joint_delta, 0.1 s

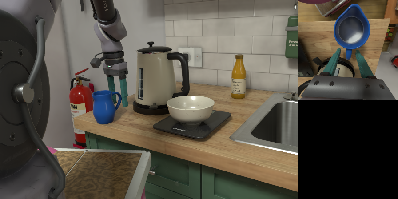R joints -93 55 6 73 -24 60 30, 148 615 52, 2 3 -100, -83 56 0, 49. Camera 418 -271 329, -17 94 -29, 98 16 -6

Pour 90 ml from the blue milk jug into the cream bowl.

R500501500498500501500460
